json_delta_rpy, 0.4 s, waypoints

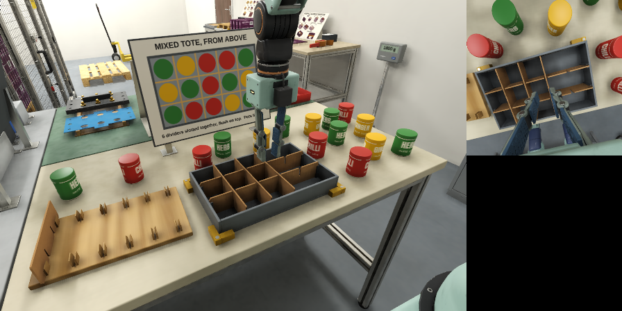R 502 -33 113, 0 0 -100, 6 -100 0, 28. Base. Camera 36 242 436, 79 -31 -53, -38 -92 -4

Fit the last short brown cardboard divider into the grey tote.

{"arm": {"position": {"x": 0.2, "y": 148.2, "z": 12.7}, "rotation": {"roll": -0.2, "pitch": -0.1, "yaw": -1.1}}}
